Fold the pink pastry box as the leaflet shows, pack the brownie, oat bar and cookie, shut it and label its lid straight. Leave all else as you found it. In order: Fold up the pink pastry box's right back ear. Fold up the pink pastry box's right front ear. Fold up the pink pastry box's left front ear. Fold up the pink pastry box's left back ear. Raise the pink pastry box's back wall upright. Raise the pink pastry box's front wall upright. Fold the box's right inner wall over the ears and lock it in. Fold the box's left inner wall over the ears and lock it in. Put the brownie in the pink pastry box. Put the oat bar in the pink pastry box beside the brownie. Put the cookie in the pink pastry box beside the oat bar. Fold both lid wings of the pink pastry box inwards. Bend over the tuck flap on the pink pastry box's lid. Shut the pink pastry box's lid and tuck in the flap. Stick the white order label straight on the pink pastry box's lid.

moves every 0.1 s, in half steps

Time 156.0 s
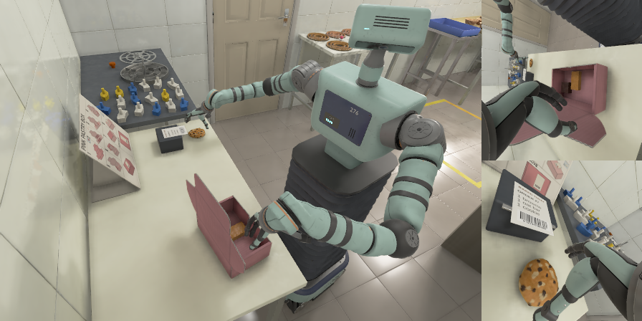C541 R450699547496600502407495537081t513480598i518599599m503599600e544649564 L513658354461588474510476403032t513483604i518438605m504438605e599633342

hold
hold
hold
R502498498
hold
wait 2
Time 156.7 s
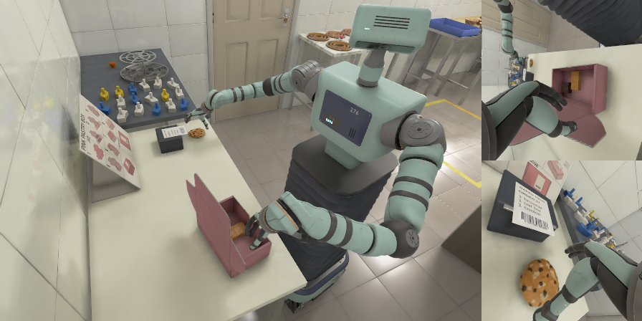C541 R450699546496600502407495537081t513480598i518599599m503599600e544649564 L513658354461588474510476403032t513483604i518438605m504438605e599633342

R502522498
R500550498500500502500
R500554498
R502542498
R502522500
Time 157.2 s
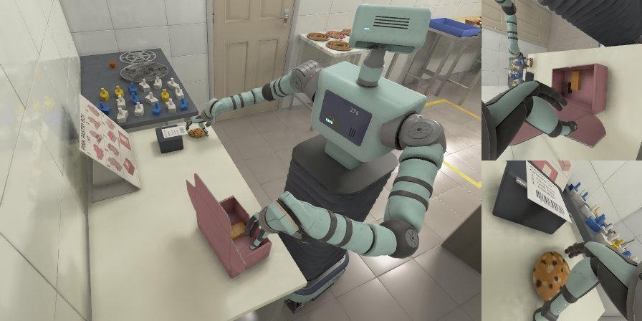C541 R450711546495600502407495537081t513480598i518599599m503599600e544654560 L513658354461588474510476403032t513483604i518438605m504438605e599633342

hold
hold
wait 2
Rt500503501i500496502m500497502
Rt500505502i500494503m500495503
Rt500504502i500494503m500495503
